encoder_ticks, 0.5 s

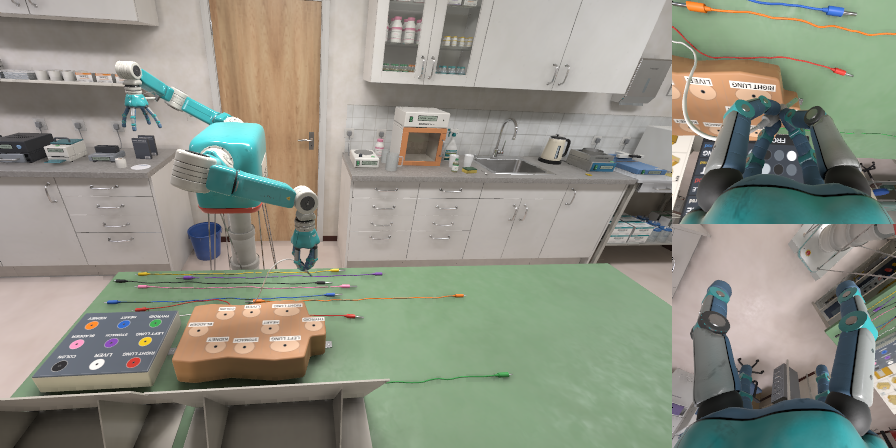R joints 104 45 -53 91 113 -115 -13, 398 -125 1336, -1 0 -100, 0 100 0, 126, tips 0 -73 123, 72 0 123, 0 72 123, -72 0 123. L joints -38 108 -126 108 83 70 35, -295 567 1062, -3 10 -100, -64 -77 -6, 3, tips 0 3 120, 14 0 121, 0 -14 121, -5 0 122. Torso joints 556. Base. Camera -271 1355 1625, -12 -88 -47, -99 11 5
3233,2558,1444,3081,3333,735,1901,126,0,-73,123,72,0,123,0,72,123,-72,0,123,1612,3274,617,3279,2996,2846,2450,3,0,3,120,14,0,121,0,-14,121,-5,0,122,556,0,0,2048

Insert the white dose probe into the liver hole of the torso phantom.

3233,2558,1444,3081,3333,735,1901,126,0,-73,123,72,0,123,0,72,123,-72,0,123,1635,3279,672,3218,2950,3128,2603,0,0,-23,95,-23,0,84,0,25,84,34,0,77,556,0,0,2048
